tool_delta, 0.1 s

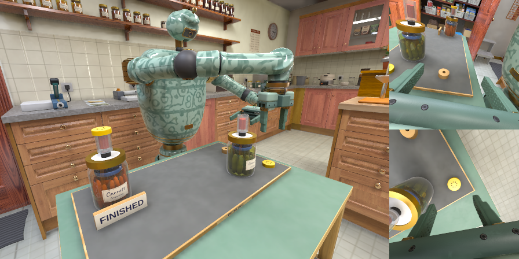R 269 170 595, 0 100 0, 94 0 34, 70. L 219 195 822, -77 25 -58, -60 0 80, 110. Base. Camera 331, -1 28 96, 100 2 0

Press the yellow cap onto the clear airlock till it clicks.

R501500520500499482500 L500500500 B500500500
